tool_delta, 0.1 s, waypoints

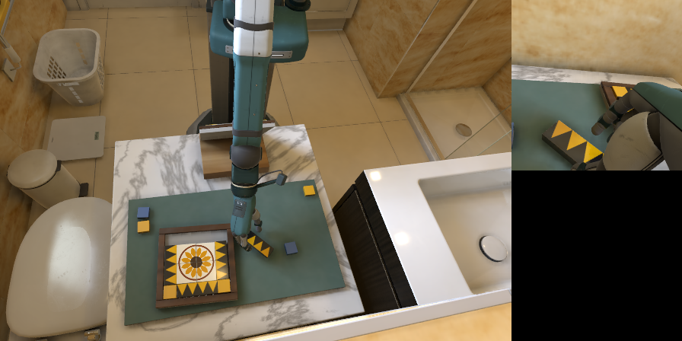R 66 780 239, 35 92 -19, -44 -1 -90, 26, tips 15 19 124, 15 75 125, 6 44 75. Base. Camera 822, 8 87 49, 100 -9 0

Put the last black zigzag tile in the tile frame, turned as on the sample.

R501501515500500499501t500500500i500500500m500500500 B500500500
